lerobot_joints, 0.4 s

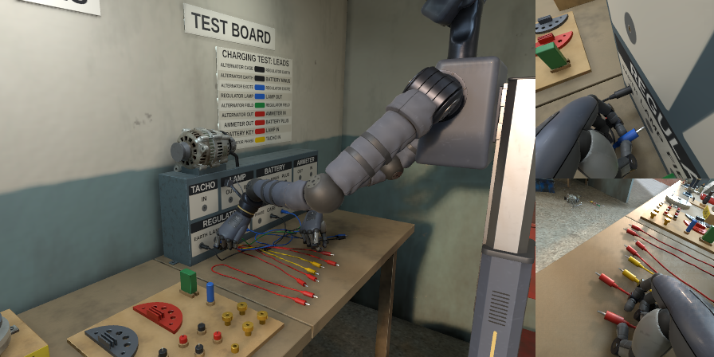R joints 39 -1 -65 60 75 -69 -49, 382 129 14, -32 -5 -94, -14 99 0, 9, tips 18 30 107, 18 64 108, 6 44 74, -10 40 66, -22 39 59. L joints 36 33 -45 71 17 -74 128, 629 338 39, 39 -25 -88, -3 -96 26, 1, tips 19 -36 106, 18 -57 108, 7 -46 62, -10 -43 55, -22 -42 50. Torso joints 811. Base. Camera -129 1115 496, 59 -78 -21, -80 -60 0
{"right_j1.pos": 38.7, "right_j2.pos": -1.1, "right_j3.pos": -65.1, "right_j4.pos": 59.5, "right_j5.pos": 75.2, "right_j6.pos": -68.8, "right_j7.pos": -49.2, "right_grip.pos": 9, "right_thumb_x.pos": 17.7, "right_thumb_y.pos": 30.5, "right_thumb_z.pos": 106.7, "right_index_x.pos": 17.8, "right_index_y.pos": 63.9, "right_index_z.pos": 107.9, "right_middle_x.pos": 6.1, "right_middle_y.pos": 44.0, "right_middle_z.pos": 73.9, "right_ring_x.pos": -10.3, "right_ring_y.pos": 39.9, "right_ring_z.pos": 65.8, "right_little_x.pos": -21.8, "right_little_y.pos": 38.8, "right_little_z.pos": 59.4, "left_j1.pos": 35.7, "left_j2.pos": 32.5, "left_j3.pos": -45.3, "left_j4.pos": 70.6, "left_j5.pos": 16.9, "left_j6.pos": -74.4, "left_j7.pos": 128.2, "left_grip.pos": 1, "left_thumb_x.pos": 18.9, "left_thumb_y.pos": -35.7, "left_thumb_z.pos": 105.8, "left_index_x.pos": 18.5, "left_index_y.pos": -56.9, "left_index_z.pos": 107.9, "left_middle_x.pos": 6.8, "left_middle_y.pos": -45.5, "left_middle_z.pos": 62.0, "left_ring_x.pos": -10.2, "left_ring_y.pos": -43.4, "left_ring_z.pos": 55.2, "left_little_x.pos": -22.0, "left_little_y.pos": -42.5, "left_little_z.pos": 50.5, "t1.pos": 811.2, "forward.pos": 0.0, "left.pos": 0.0, "turn_left.pos": 0.0}

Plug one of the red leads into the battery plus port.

{"right_j1.pos": 40.3, "right_j2.pos": -2.1, "right_j3.pos": -69.9, "right_j4.pos": 54.6, "right_j5.pos": 80.1, "right_j6.pos": -66.4, "right_j7.pos": -53.9, "right_grip.pos": 5, "right_thumb_x.pos": 17.7, "right_thumb_y.pos": 34.5, "right_thumb_z.pos": 106.7, "right_index_x.pos": 17.8, "right_index_y.pos": 60.0, "right_index_z.pos": 107.9, "right_middle_x.pos": 6.1, "right_middle_y.pos": 44.1, "right_middle_z.pos": 74.1, "right_ring_x.pos": -10.3, "right_ring_y.pos": 39.9, "right_ring_z.pos": 65.7, "right_little_x.pos": -21.5, "right_little_y.pos": 38.8, "right_little_z.pos": 59.4, "left_j1.pos": 36.6, "left_j2.pos": 32.0, "left_j3.pos": -45.2, "left_j4.pos": 69.3, "left_j5.pos": 16.6, "left_j6.pos": -73.2, "left_j7.pos": 127.9, "left_grip.pos": 0, "left_thumb_x.pos": 20.0, "left_thumb_y.pos": -47.9, "left_thumb_z.pos": 98.8, "left_index_x.pos": 20.5, "left_index_y.pos": -45.8, "left_index_z.pos": 100.9, "left_middle_x.pos": 6.8, "left_middle_y.pos": -45.5, "left_middle_z.pos": 62.1, "left_ring_x.pos": -10.4, "left_ring_y.pos": -43.5, "left_ring_z.pos": 54.9, "left_little_x.pos": -21.5, "left_little_y.pos": -42.4, "left_little_z.pos": 50.7, "t1.pos": 811.1, "forward.pos": 0.2, "left.pos": 0.0, "turn_left.pos": 0.0}
